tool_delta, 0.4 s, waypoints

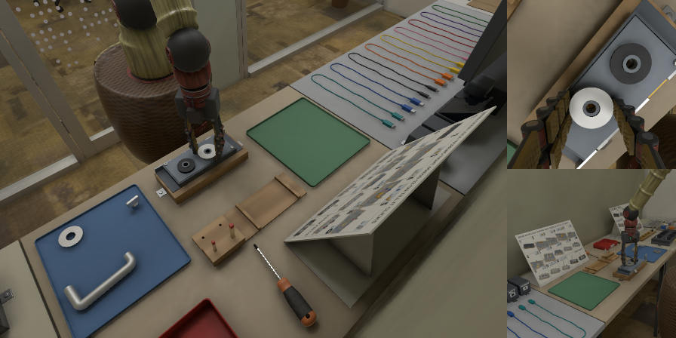R -131 589 554, 0 100 0, -99 0 10, 51. Base. Camera 1479, -1 77 63, 100 1 0

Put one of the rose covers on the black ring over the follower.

R500500501500500500515 B500500500
